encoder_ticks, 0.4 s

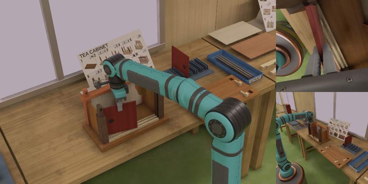R joints -22 -2 99 0 83 117, 595 217 989, 0 0 -100, 100 -9 0, 6. Base. Camera -668 596 2042, 75 -28 -59, -38 -92 -5
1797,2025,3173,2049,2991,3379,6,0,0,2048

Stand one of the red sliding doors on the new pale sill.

1791,2027,3173,2047,2991,3362,0,0,0,2048
